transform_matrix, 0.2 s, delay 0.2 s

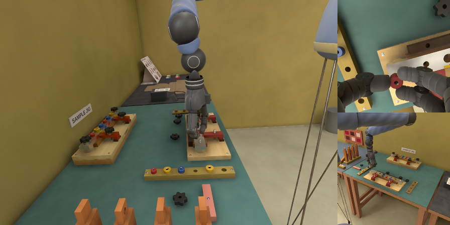R 554 -29 97, -1 -4 -100, -20 -98 4, 7, tips 0 -15 157, 15 14 160, -15 14 159. Camera 511 585 426, 21 -91 -36, -98 -19 -9
matrix: 0.979 -0.203 -0.006 0.554 -0.203 -0.978 -0.038 -0.029 0.002 0.038 -0.999 0.097; gripper: 0.007; thumb: 0.000 -0.015 0.157; index: 0.015 0.014 0.160; middle: -0.015 0.014 0.159

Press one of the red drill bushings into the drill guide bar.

matrix: 0.963 -0.269 -0.028 0.553 -0.270 -0.962 -0.052 -0.094 -0.013 0.058 -0.998 0.079; gripper: 0.000; thumb: 0.000 -0.006 0.152; index: 0.015 0.005 0.155; middle: -0.015 0.006 0.155
